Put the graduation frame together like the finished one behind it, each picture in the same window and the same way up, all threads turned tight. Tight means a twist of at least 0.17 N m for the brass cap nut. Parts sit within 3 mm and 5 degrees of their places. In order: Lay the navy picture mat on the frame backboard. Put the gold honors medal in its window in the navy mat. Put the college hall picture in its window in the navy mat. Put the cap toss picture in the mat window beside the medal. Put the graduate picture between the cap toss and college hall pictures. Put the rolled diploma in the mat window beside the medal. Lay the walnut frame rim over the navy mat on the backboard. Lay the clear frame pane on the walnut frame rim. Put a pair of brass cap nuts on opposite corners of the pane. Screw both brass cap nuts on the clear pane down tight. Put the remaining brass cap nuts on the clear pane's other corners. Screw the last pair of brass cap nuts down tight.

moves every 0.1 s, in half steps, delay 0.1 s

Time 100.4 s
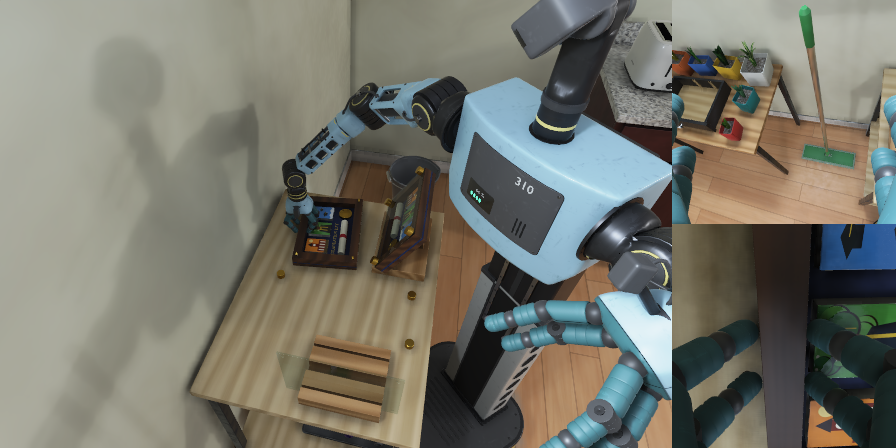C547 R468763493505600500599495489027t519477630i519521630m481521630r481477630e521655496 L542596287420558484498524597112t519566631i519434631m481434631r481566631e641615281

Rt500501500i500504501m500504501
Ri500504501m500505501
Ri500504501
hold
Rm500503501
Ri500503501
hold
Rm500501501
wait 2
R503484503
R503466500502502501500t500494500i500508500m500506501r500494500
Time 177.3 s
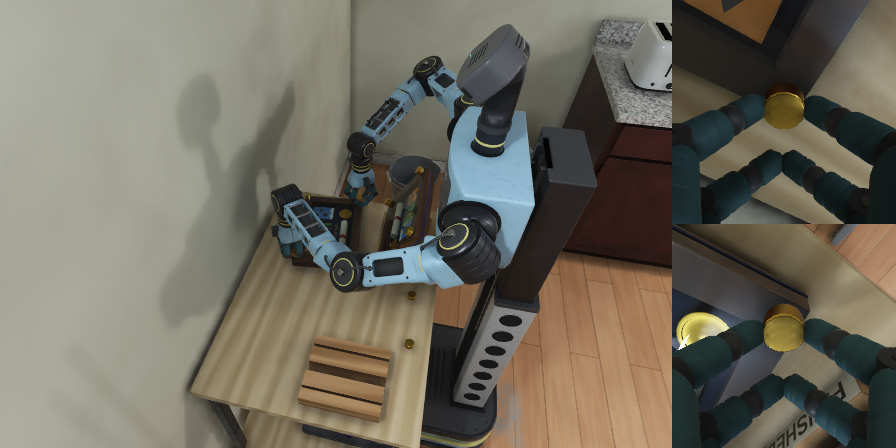C547 R516757516502600495593500536019t518482630i519518631m481506626r481494626e571669559 L460757460495600499537501407019t518517630i519482631m481493627r481505626e509701398

R488498496500596500500 L498500512500598500500e493486509
R481498497500634500500 L501500519500638500500
R478500500500654500500t500510497i500483494m500496499r500503499 L506500521500658500500t500489497i500519493m500506498r500495498
R479500506500660500500i500485494m500497499r500502499 L511498521500664500500
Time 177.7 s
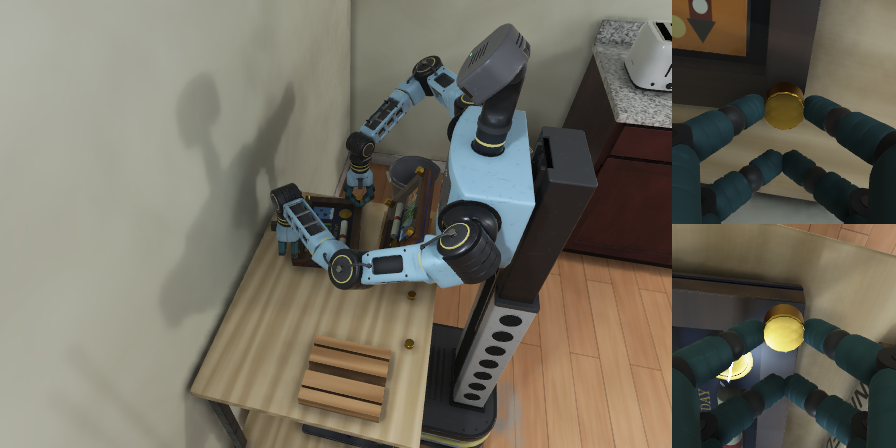C547 R514757515500600494599500490019t518482631i519518631m481506627r481494627e570669559 L460757462495600501489500401019t519518630i519482631m481493627r481505626e508700399

R480498510500664500500t500509497i500486495m500498499r500501499 L516498517500666500500t500489496i500518493m500505498
R484498515500664500500t500508497i500487496m500500499r500499500e497502499 L519498516500666500500t500490497i500516494m500503499r500497499
R488498518500664500500i500489496m500501500 L522498511500666500500t500492498i500513496m500501500r500499500
R493498520500664500500i500488496 L526498505500668500500t500493498i500511496m500499500r500501501
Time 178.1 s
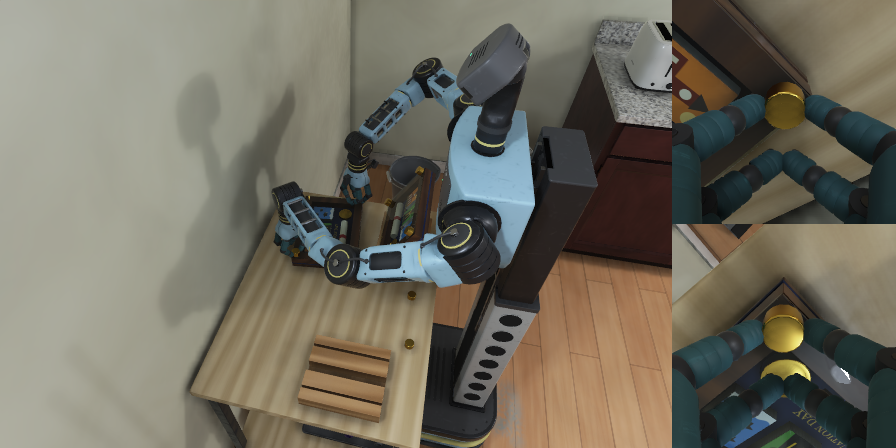C547 R511757518495600497548500412020t518482631i519518631m481507627r481492627e570670559 L463757465498600504411500455019t519518631i519483631m481493628r481506627e505696398

R498498522500664500500t500510497i500485494m500497499r500503499 L526498500502668499500t500494498i500509497m500498501r500502501
R505498522500664500500t501511496i500483493m500495498r500505498 L528500495502668499500t500495498i500508497m500496501r500503501
R508498520500664500500t501512496m500494498r500506498 L526500489502668499500t500496499i500507498m500496501r500504501e492492490
R514498518500664500500t500511496m500496498r500504498 L524500484500666500500e491492489
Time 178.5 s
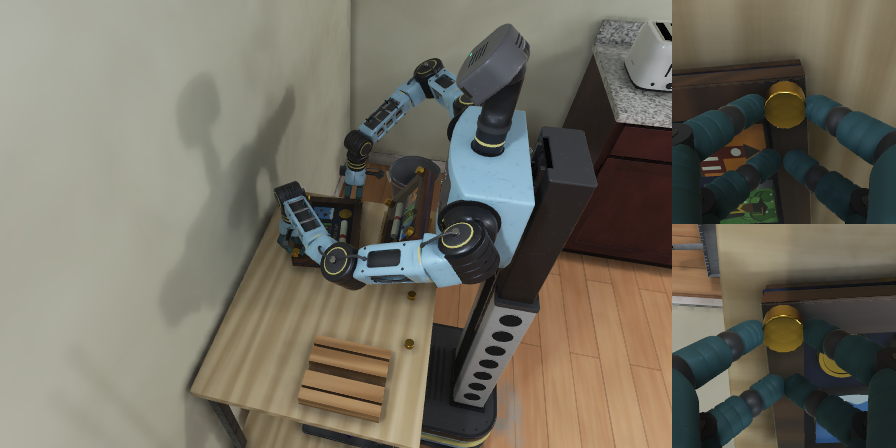C547 R510757522495600502463500407019t519482631i519517631m481506627r481494627e572671559 L466757465502600505409500542020t519519631i519482631m481489629r481509628e503694396

R519498516500664500500i500484494m500497499r500503499 L520498481500666500500t500493498i500511496m500502499r500498499e493492488
R522498511500664500500t500510497i500485495m500498499r500502499 L516498476500666500500t500490496i500515494m500507497r500493497
R525498507500664500500t501509497i500486495m500499499 L511498474500668500500t500489496i500517494m500509497r500491497
R526498500500664500500i500486495r500501499e504500500 L506498472500668500500m500506498r500494498
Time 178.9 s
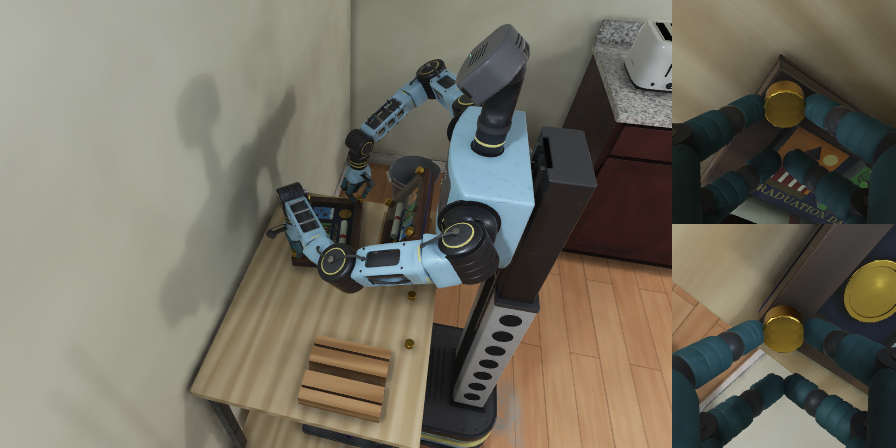C547 R513757524498600505409500458019t518482631i519518631m481507627r481493627e573672559 L469757463504600502464500593019t519518630i519482631m481492627r481506627e502694395

R526498496500664500500i500487496m500499500 L500498474500668500500i500516494r500497499
R526498489500664500500t500508497i500487495m500499500 L496498474499668498500t499491497i500515495m500502499r500498499
R524498486500664500500t500509497i500486494m500498499 L490498476499668498500t499493498i500513496m500501500r500499500
R520498481500664500500i500485494 L485498480500668500500i500512496m500499500r500501500
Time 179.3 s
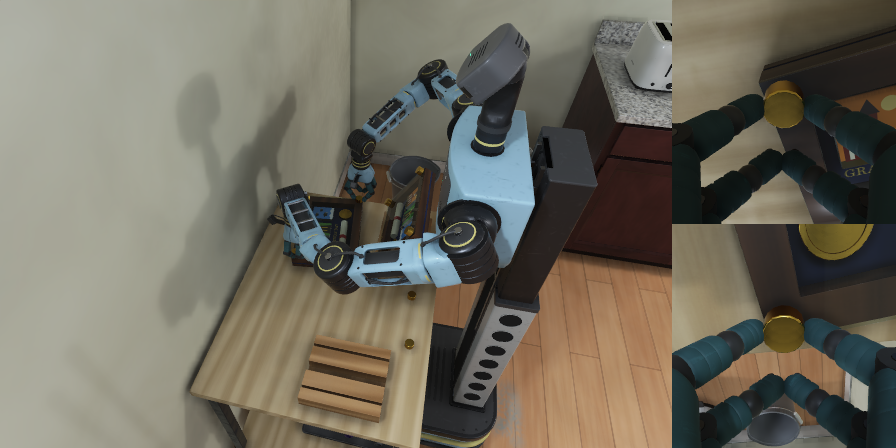C547 R517757524502600505410500543020t518482630i519518631m481507627r481493627e575672560 L468757459504600497550501586019t519518630i519482631m481492627r481506627e500690392

R517498478500664500500i500484494m500497499r500503499 L482498483502666499500t500494498
R512498476500664500500t500510497i500483494m500497499e497504499 L480498489502666499500i500511496m500498500r500502500
R507498474500664500500t500508498i500487496 L478498494500666500500t500496499i500508497
R502498473500664500500t500502500i500496499m500499500r500501500 L478498498500668500500t500499500i500503499m500500501r500500501
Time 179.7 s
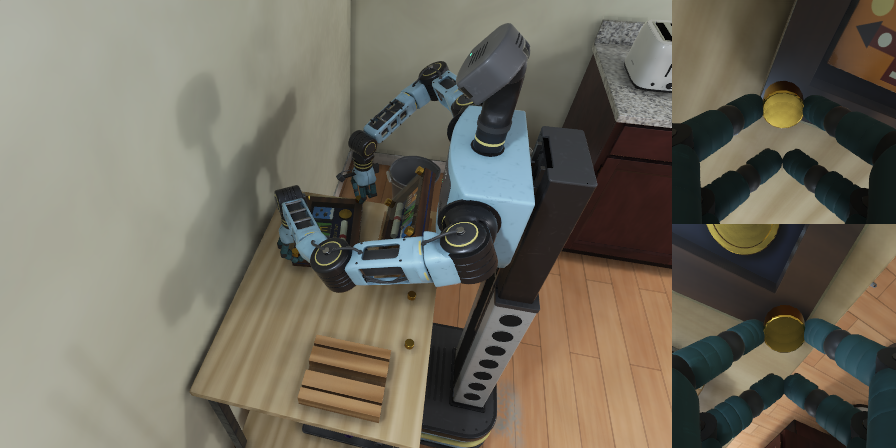C547 R519757520505600501486500599019t518483631i519518631m481507627r481493627e575673559 L465757457500600495600500504020t519518630i519481631m481491628r481508628e498686392

R498498475500648500500t500499500i500501500m500501500r500499500 L479498502500652500500t500501500i500499500m500499500r500500501
R499498487500566500500t500497500i500503500m500503500r500496500 L491498499500570500500t500503500i500498500m500498500r500502500e500500506
R503498501500472500500t500495499i500505499m500505500r500495500 L505498496500472500500t500505500i500496500m500495500r500505500
R503498514500396500500t500492500i500507500m500513503r500487503 L519498494500394500500t500508500i500493500m500488502r500514502
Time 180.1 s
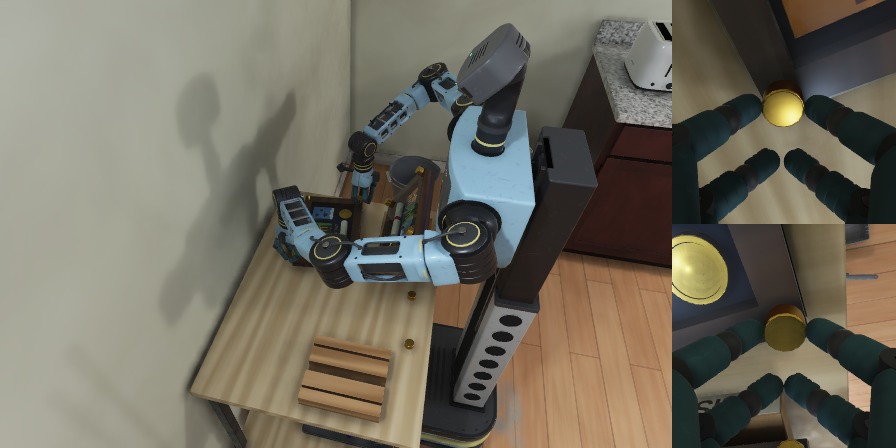C547 R519757518505600498534500594026t518479631i519522631m481509627r481490627e575674559 L463757457498600496589500455026t519521631i519478632m481488628r481509628e498685393

R502498521500356500500t500495500i500505500m500514503r500487503e499488503 L524500495500354500500t500505500i500495499m500488502r500514502
R498498522500342500500i500502500m500512503r500488503 L525498498500340500500m500490502r500512502
R494498522500338500500m500508501 L525498503500334500500m500494501r500507501
R489496520500338500500m500505501r500496501 L523496508500332500500m500496501r500504501
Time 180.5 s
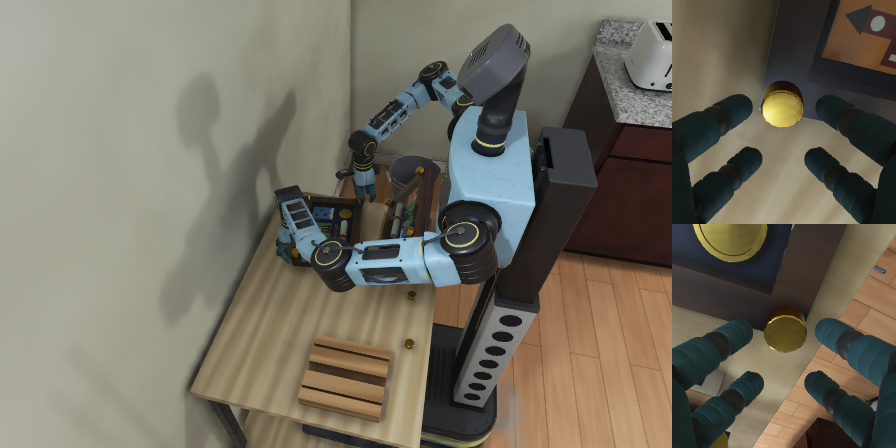C547 R519757522505600502458500591035t518474631i519526631m481523630r481477630e575673560 L466757457502600495595500533036t519526631i519474631m481477630r481523630e499687392

R485496517500336500500 L521496513500332500500
R481496512500336500500r500498500 L518498517500332500500e513524510
R479498506500336500500e487492499 L515498520500334500500r500501500
R477498501501336502500 L506500521500334500500
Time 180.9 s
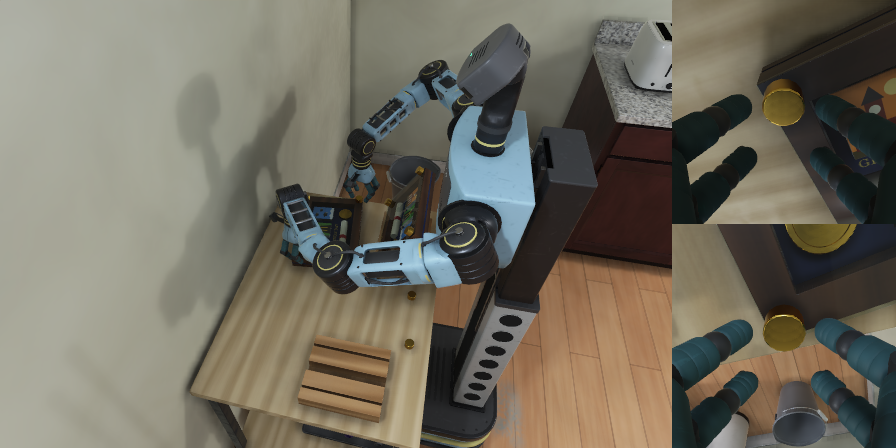C547 R516757524502600504407500536035t518474631i519526631m481526631r481475631e575672560 L469757459504600498544500590036t519526631i519474631m481475631r481525631e500689392

R477498496501336502500 L503500523500334500500
R478498489501336502500 L496500521500332500500
R481498486502336499500 L491498521500332500500
R484498481502336499500 L487498516500332500500
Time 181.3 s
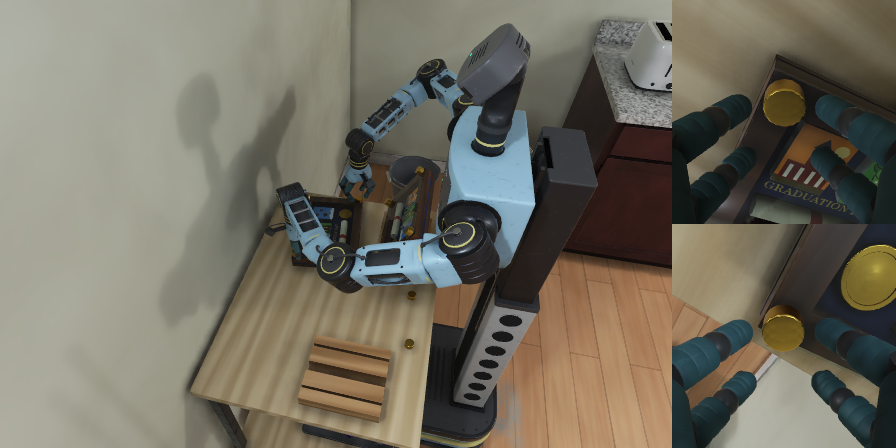C547 R512757523497600504418500443035t518474631i519526631m481526631r481474631e573671559 L468757464504600503448500585036t519526631i519474631m481475631r481526631e502693395

R486498477500338500500e484494498 L484498513500334500500
R492498475500338500500e484492498 L480498508500334500500
R496498476501336502500e488494498 L478498505500334500500
R502498473501336502500e488492498 L478500498500332500500
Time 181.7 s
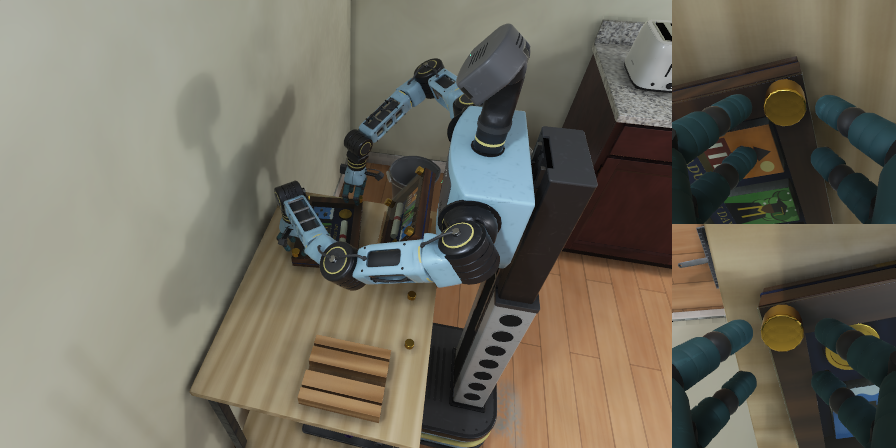C547 R510757521495600501480500402035t518474631i519526631m481526631r481474631e571671559 L466757466501600505403500524036t519526631i519474631m481475631r481526631e503694397

R509498475501336502500 L477500492500332500500e516516513
R514500475500336500500 L479500487501332502500
R518500480500336500500 L482500482501332502500
R521500483500336500500 L486500477501334502500
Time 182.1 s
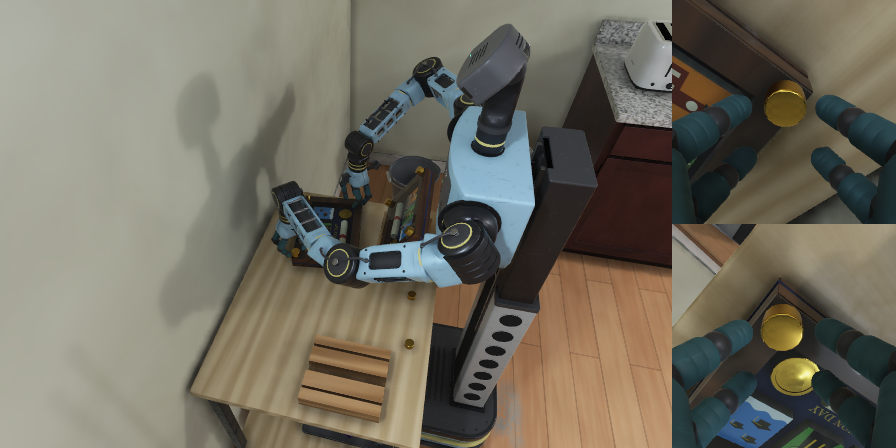C547 R512757517496600496571500429035t518474631i519526631m481526631r481474631e570670559 L462757465497600504428500431036t519526631i519474631m481475631r481526631e506697398

R523500488500338500500t500504500i500495500m500495500r500505500 L492500475500334500500t500496500i500505500m500505500r500496500
R525500492500338500500r500509500 L496500474500334500500i500510500
R524500496500344500500t500504500r500504500e498492501 L500500474500340500500t500496500i500504500r500496500
R519500499500384500500t500504500i500496500m500495500r500504500e496492500 L502500480500382500500t500496500i500504500m500505500r500496500
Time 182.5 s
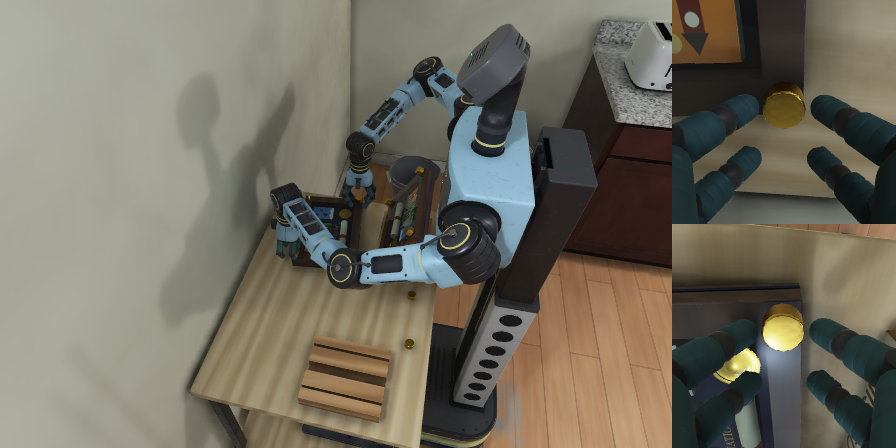C547 R515757515501600495600500508027t518478631i519522631m481521631r481480631e570669559 L460757461495600500507500400026t519522631i519480631m481479631r481522631e508700398

Rt500504500i500496500r500503500 L503500486500430500500t500496500i500503500r500496500
R506498498500470500500t500499500i500499500m500499500r500500501 Lt500496500m500503500r500496500
Rt500504499i500493498m500493498r500507498 Lt500498500i500505499m500504499r500496499
Rt500509497i500485495m500486495r500514495 L501498497t500494498i500513496m500511496r500489496
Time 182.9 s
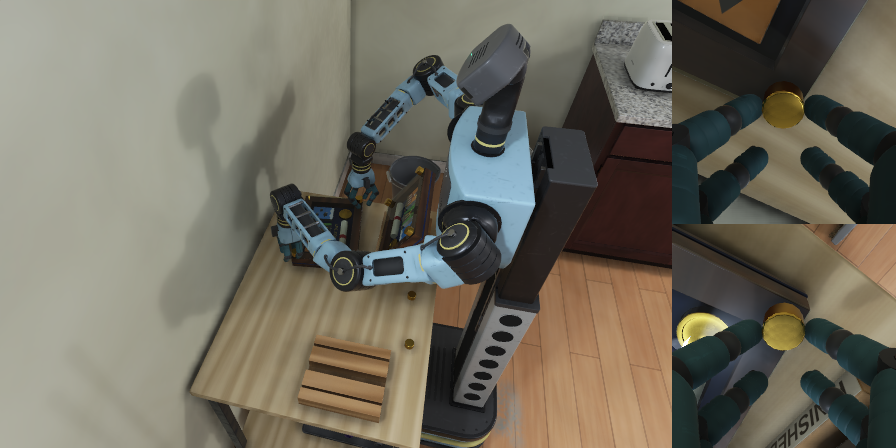C547 R516757515502600495593500536024t518480631i519520631m481518631r481481631e570668559 L460757460495600498536500407022t519519631i519480631m481482631r481518631e509701398

Rt500512496i500481493m500483493r500518493 Lt500490496i500519492m500517493r500484493
Rr500513494
Rt500512496i500480492m500491496r500509496 Lt500488496i500520492m500510496r500490496
Rm500493497r500507497
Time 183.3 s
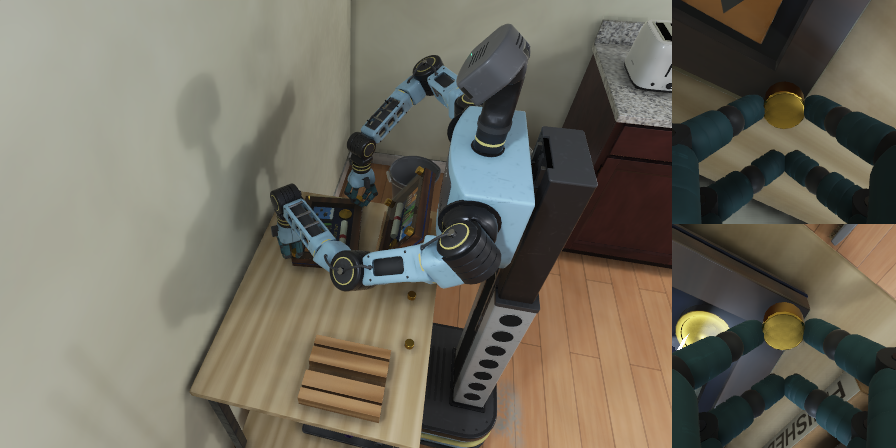C547 R516757515502600495593500537019t518482630i519518631m481506626r481494626e570668559 L460757460495600498537500407019t519518630i519482630m481495626r481507626e509701399

R497498497501526502500 L501498502500526500500
R490498497501574502500 L499498509500574500500
R484498498500618500500 L500498515500620500500
R478498500500646500500 L504498520500650500500t500489496i500518493m500505498r500495498
R478498505500658500500i500482493m500494498r500506498e492504497 L508498520500660500500i500517494r500496499
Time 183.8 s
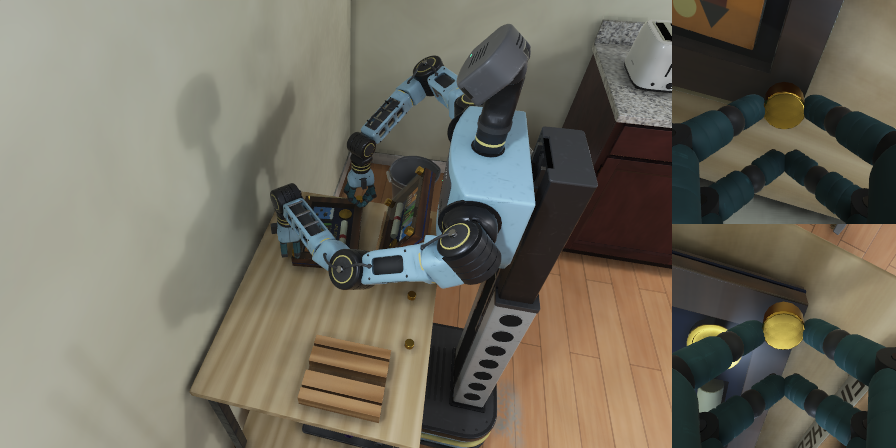C547 R515757515500600494600500500019t518482630i519517631m481506627r481494627e570669559 L460757461495600500499500400019t519518630i519482631m481494627r481507627e507699399

R479498511500662500500 L513498521501666502500t500490497m500504498e492486501
R483498516500664500500t501511497m500495498r500505498 L518498517502666499500i500516495m500503499r500497499e491488499
R486498519500664500500t501510497i500484494m500496498r500504498 L521498513502668499500t500491497i500515495e493490499
R491498521500664500500t501509497i500485494m500497498r500503498 L525498509500668500500t499492497i500514495m500501499r500498499
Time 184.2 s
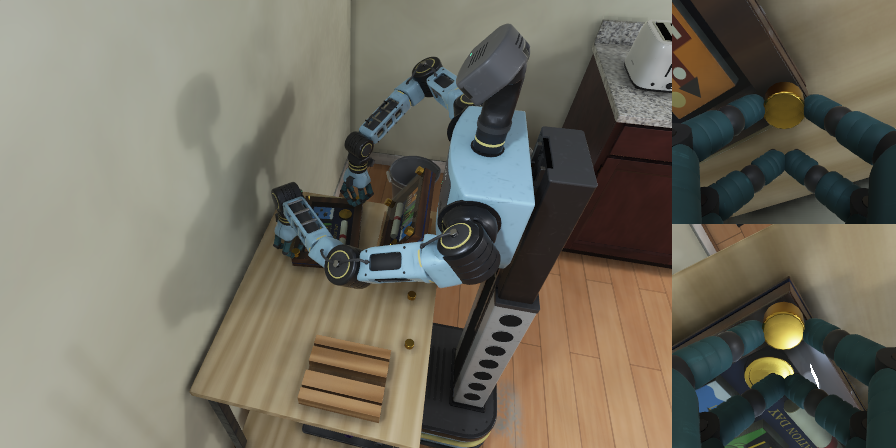C547 R511757516496600496573500432019t518482630i519518631m481506627r481494627e570670559 L461757464496600503430500428019t519518631i519482631m481494627r481507627e506697398

R496498523500664500500t500508498i500487496m500499500r500501500 L526498505500668500500t499493498i500512496m500501500r500499500
R503498523500664500500t500507498i500489496m500500501r500499500 L527498498501666502500i500511496m500499500r500501500
R509498522500664500500m500501500 L527498493500666500500t500493498
R515500520500664500500t500506498i500490497m500501500r500498500 L525498488502666499500r500501500
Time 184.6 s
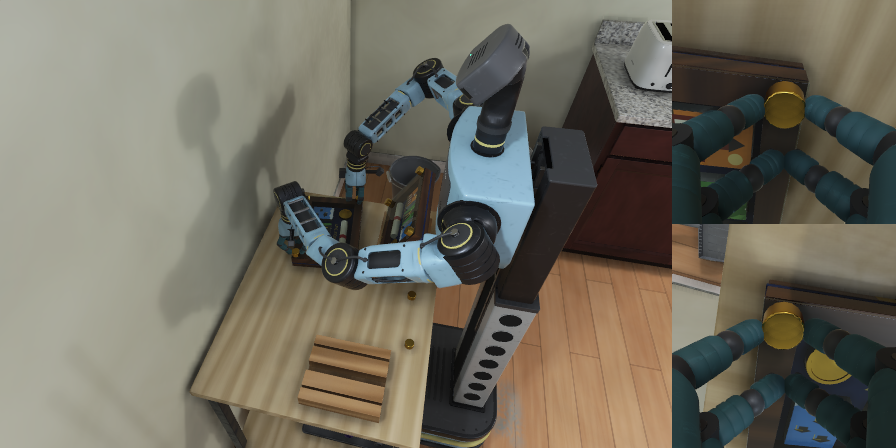C547 R510757521494600501484500401020t518482631i519518631m481507628r481493628e571671559 L466757466501600505402500520020t518518631i519482631m481493628r481508628e504695396

R518498517500664500500t500505499i500492498m500502501r500498501e507502501 L523498482500668500500
R522498512500664500500m500502501e504500500 L519498477500668500500t500492498i500512496m500502500r500499500
R525498507499664498500t501506498i500490496m500501500r500500501 L514498475500668500500t500491497i500513495m500503499r500497499
R528500504499664498500i500491497 L508498473499668498500
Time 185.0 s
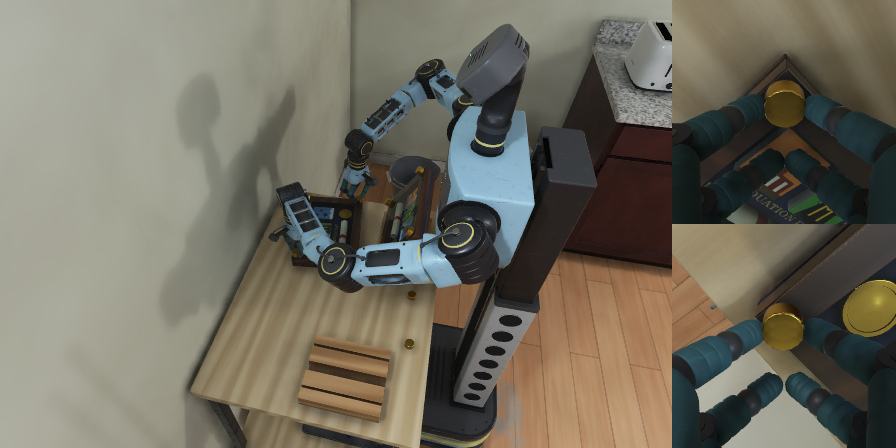C547 R512757524496600504420500440020t518481631i519518631m481509628r481491628e573671559 L468757464504600503445500583020t519518631i519482631m481493628r481508628e502693395

R527500498500664500500t500505498i500492497m500501500r500499500 L502498473499668498500t500492498i500512496m500501500r500499500
R527498491500664500500i500493498m500502501r500498500 L498498473500668500500t500493498i500511496m500499500r500501500e491486493
R526498485500664500500i500491498m500500501r500499500 L492498475502666499500t500494498e491486493
R523498482500664500500t501508498i500488496m500497499r500504499 L486498477500666500500t499495499i500510497m500498501r500502501e492486497
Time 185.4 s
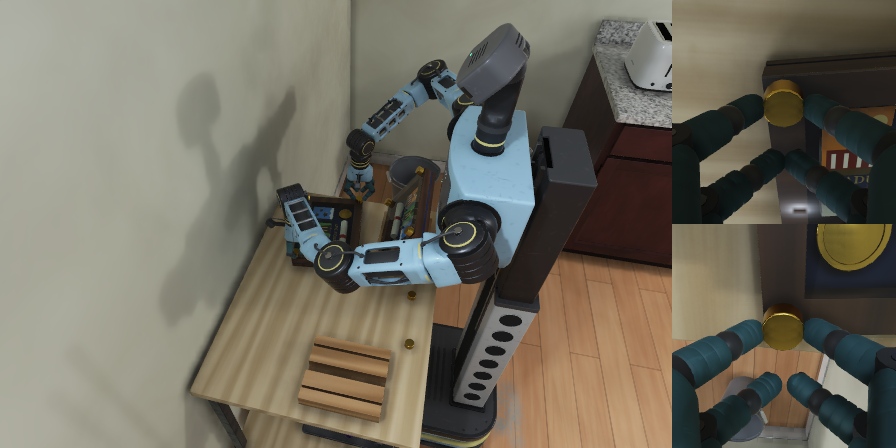C547 R516757525501600505403500522020t518481631i519518631m481510628r481490629e574672560 L469757460505600498530500595020t519518631i519482631m481493628r481508628e500690393

R520498479500664500500t501510497i500484494m500493497r500507497 L484498481500666500500t499496499i500509497m500497501r500503501
R514498475500664500500t501509497i500485494 L479498487500668500500m500498501r500502501
R508498473500664500500t500507497i500488495m500499499r500501499e497506499 L477498492500668500500m500498501r500502501
R503498471500662500500t500504499i500494498e496504500 L477498496500668500500t500498499i500504499m500499500r500501500
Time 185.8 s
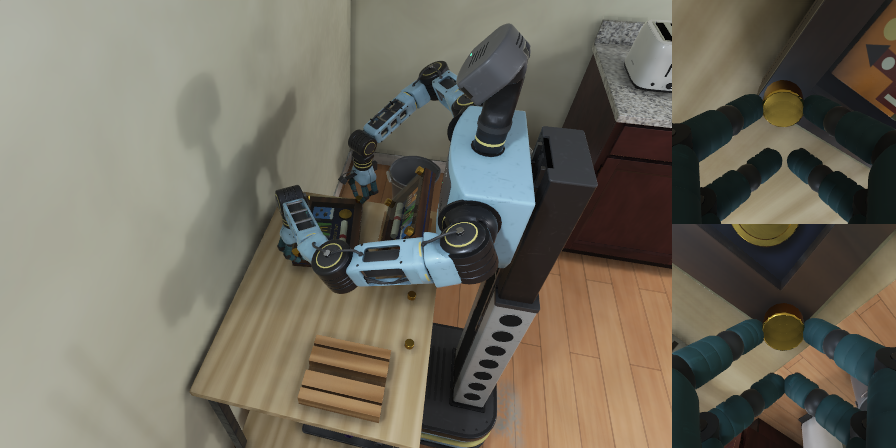C547 R519757522505600503455500589020t518482631i519518631m481507627r481494627e575673560 L466757457501600495593500537020t518518631i519481631m481491628r481510628e499688392

R499498472500662500500t500500501i500500501m500501500r500500501e493502499 L477498503500668500500t501500500i500501500m500501500r500499500
Rt500498500i500502500m500502500r500498500e496500500 L486498502500614500500t500502500i500498500m500499500r500501500
R500498494498520501500t500496500i500504500m500504501r500496501 L499498498500520500500t500504500i500496500m500497500r500503500
R503498507500430500500t500492500i500508500m500512502r500487502 L512498493500428500500t500508500i500492500m500488501r500511501
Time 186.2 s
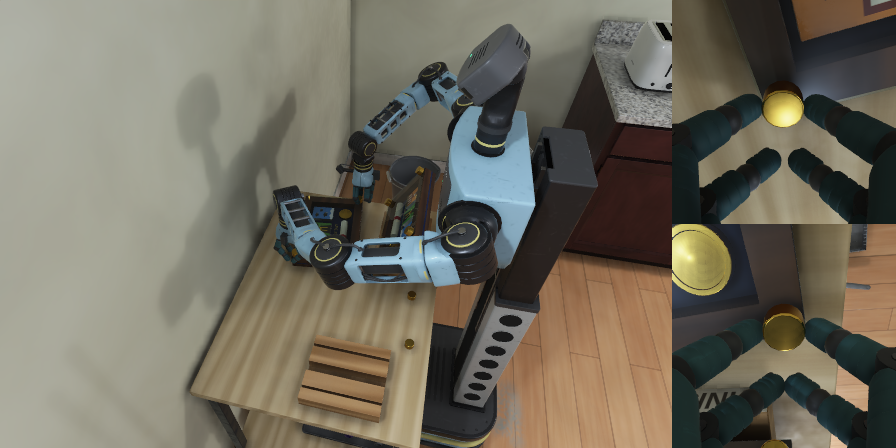C547 R519757518505600499535500594023t518481631i519520632m481508628r481493628e575674559 L463757457498600496589500454023t519519631i519480632m481491629r481511629e498685393

R505498517500372500500t500494500i500507499m500514502r500486502 L523498493500370500500i500494500m500487502r500512502
R502498521500348500500t500497500i500503499m500512502r500487502 L526498496500344500500t500504500i500497500m500489502r500510502
R496498521500340500500i500501500m500508502 L526498500500336500500m500493501r500507501
R491498521500336500500m500505501r500495501 L524498505500334500500
